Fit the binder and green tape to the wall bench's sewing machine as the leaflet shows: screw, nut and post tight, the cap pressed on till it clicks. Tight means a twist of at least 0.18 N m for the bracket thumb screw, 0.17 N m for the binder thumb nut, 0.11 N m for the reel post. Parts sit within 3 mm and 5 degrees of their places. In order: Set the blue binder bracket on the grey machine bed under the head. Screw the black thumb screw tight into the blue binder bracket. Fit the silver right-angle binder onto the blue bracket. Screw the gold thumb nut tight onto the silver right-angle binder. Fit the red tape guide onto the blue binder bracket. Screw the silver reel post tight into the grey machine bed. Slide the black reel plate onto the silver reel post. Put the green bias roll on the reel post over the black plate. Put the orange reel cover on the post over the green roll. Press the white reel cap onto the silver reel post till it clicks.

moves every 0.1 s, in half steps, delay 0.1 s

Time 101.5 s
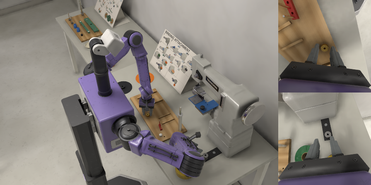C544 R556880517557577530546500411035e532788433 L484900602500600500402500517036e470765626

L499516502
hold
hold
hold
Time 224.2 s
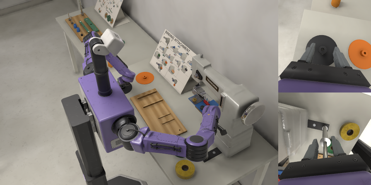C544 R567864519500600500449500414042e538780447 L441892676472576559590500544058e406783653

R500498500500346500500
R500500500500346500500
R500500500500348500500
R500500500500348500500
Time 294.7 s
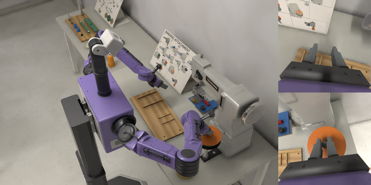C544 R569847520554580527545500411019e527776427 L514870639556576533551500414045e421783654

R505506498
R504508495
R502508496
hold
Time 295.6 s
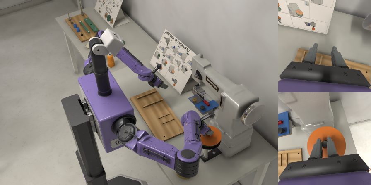C544 R569847520555579527545500411019e527776426 L514871640556576533551499414045e421783654

R499508493
R496508494
R494508495
R492508494
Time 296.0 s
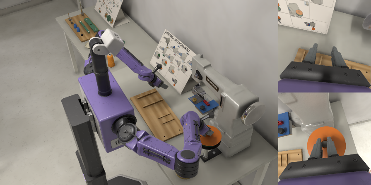C544 R569847520555578528545500410019e526777426 L514871640556576533551499414045e421783654

R490508493498500504500
R489508495
R486508496
R484508497
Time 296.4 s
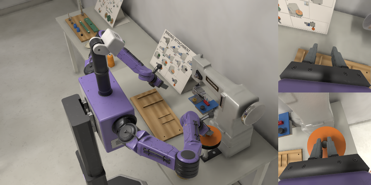C544 R569847520556578528544500410019e526777426 L515871640555576533551499414045e421783654

R499498497500500500500
hold
hold
hold
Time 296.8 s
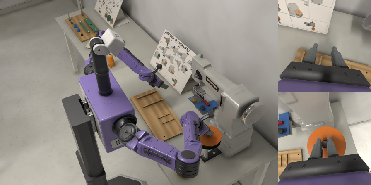C544 R569846520556578528544500410019e526777426 L515871640555576533551500414045e421783654

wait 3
R497496497
R497494497
hold
R496494498
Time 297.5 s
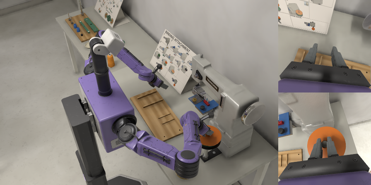C544 R569846520556578528544500410019e526776426 L515871640555576533551499414045e421783654

hold
hold
hold
R497490497
R497484497
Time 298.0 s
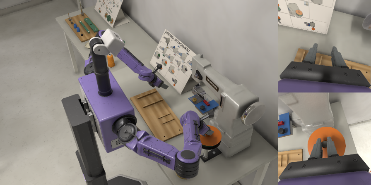C544 R569846520556578528544500410019e526776426 L515871640555576533551500414045e421783654

R497480497
R496478498
hold
hold
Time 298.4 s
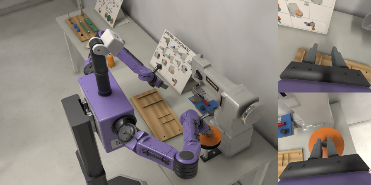C544 R568843519556578528544500410019e525776425 L514870639556576533551500414045e421783654

hold
hold
hold
hold
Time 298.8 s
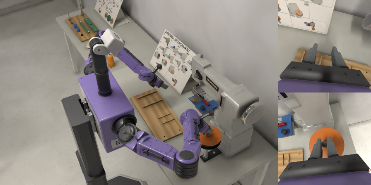C544 R569842520556578528544500410019e525775425 L515871640555576533551500414045e421783654

R502500501
R505500504499500502500
R505502504498500504500
R503506503
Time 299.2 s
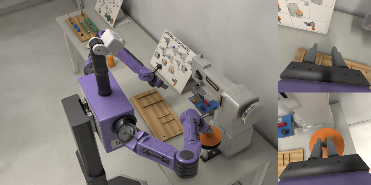C544 R569842520556578528544500410019e525775425 L514871640556576533551500414045e421783654

R502510501
R500512500
R501514498
R500514500
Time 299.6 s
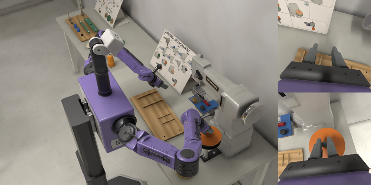C544 R569844520555579527544500410019e526775426 L514871640556576533551500414045e421783654

R500512500
R500512500
R500516500
R502500501
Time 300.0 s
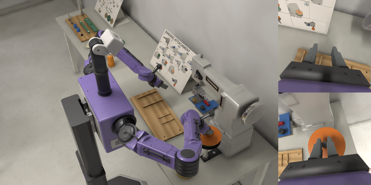C544 R569846520555579527544500410019e527775427 L514870640556576533551499414045e421783654

R502492501
hold
hold
hold
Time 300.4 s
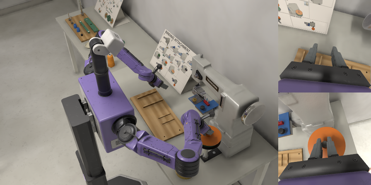C544 R569845520554579527544500410019e527776427 L514871640556576533551500414045e421783654

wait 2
R500502500
R500504500
R500508500
R502510501
R502510501
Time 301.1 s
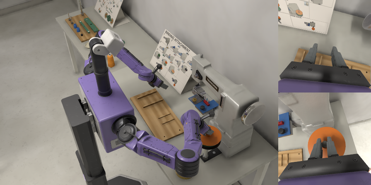C544 R569846520555579527544500410019e527776427 L514871640556576533551500414045e421783654

R500508500
R500508500
R500510500
hold
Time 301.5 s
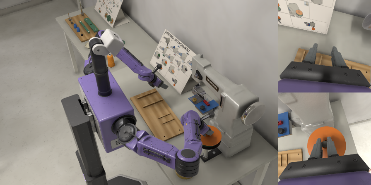C544 R569847520555579527544500410019e527776427 L514871640556576533551500414045e421783654

R500508500
hold
R502508501
hold
R503508499
R501508498
R499508497
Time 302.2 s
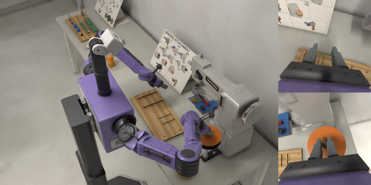C544 R569847520555579527544500410019e527776427 L514871640556576533551500414045e421783654

R498508499
R499508502
hold
R501508503
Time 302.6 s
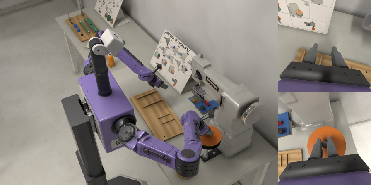C544 R569847520555579527544500410019e527776427 L514871640556576533551500414045e421783654

hold
R504508502
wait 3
R506508501
R505508498
hold
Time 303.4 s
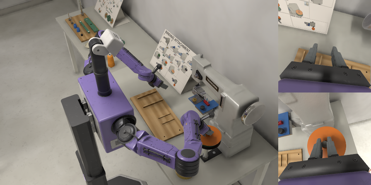C544 R569847520555579527544500410019e527776427 L514870639556576533551500414045e421783654

R504508495
R502508496
hold
R502508496
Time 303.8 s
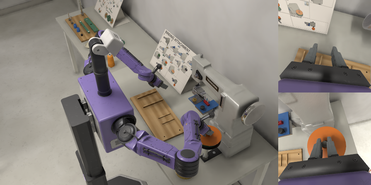C544 R569847520555579528545500411019e527776427 L514871640556576533551499414045e421783654

R500508496
R497508497
R496508498
hold
R497510501
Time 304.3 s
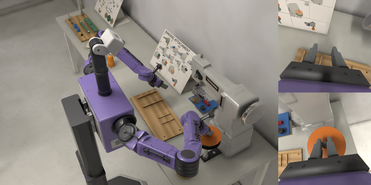C544 R569847520555579528544500410019e526776426 L514871640556576533551499414045e421783654

R497508503
hold
R497508503
R497508505
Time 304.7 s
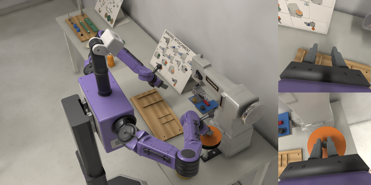C544 R569847520555579527544500410019e527776427 L514871639556576533551500414045e421783654

R499508506
R501508507
hold
R504508506
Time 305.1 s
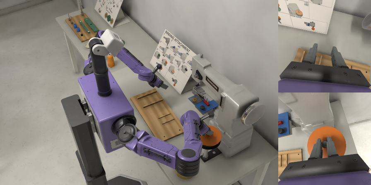C544 R569847520555579527544500410019e527776428 L514870639556576533551500414045e421783654

R505508509
R506506507
R507506508
R508508506
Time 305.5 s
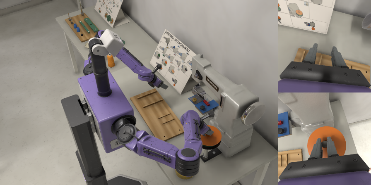C544 R569847520555579526544500410019e527775428 L514870639556576533551500414045e421783654

R511508505
R509506504
R508506502
R507508499
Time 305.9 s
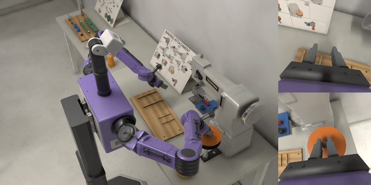C544 R569847520554580527544500410019e527775428 L514870639556576533551500414045e421783654

R505508498500502500500
R502508496
R500508496500502500500
R500508496
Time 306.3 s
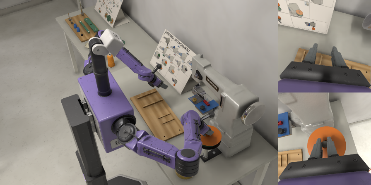C544 R569847520555579527544500410019e527776427 L514870640556576533551499414045e421783654

R498508495
hold
R500508496
R502508496
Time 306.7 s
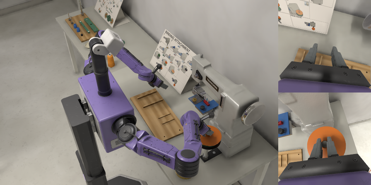C544 R569847520555579527544500410019e527776426 L514871640556576533551499414045e421783654

R501508494
R499510493
R497508492
hold
R495510491
